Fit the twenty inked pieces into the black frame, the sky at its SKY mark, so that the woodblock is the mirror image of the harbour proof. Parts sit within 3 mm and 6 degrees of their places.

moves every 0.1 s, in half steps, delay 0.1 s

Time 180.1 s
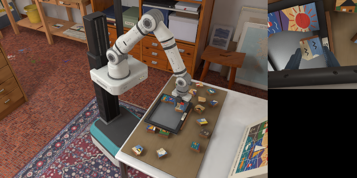C540 R564752502499600500577501436052e520617531

R503502503501504498500
hold
hold
R498506499
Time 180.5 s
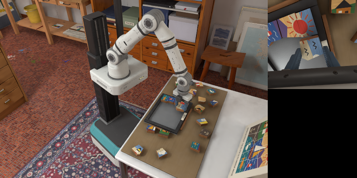C540 R565752503500600501574500433052e521617531

R498510499498500501500
R500518500
R500524500
R500526500
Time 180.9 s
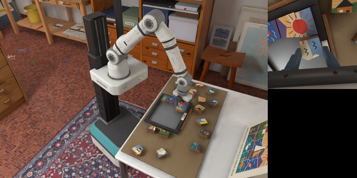C540 R565754503499600500574500433052e522619531

R502524501
R504518501
R502514501
hold
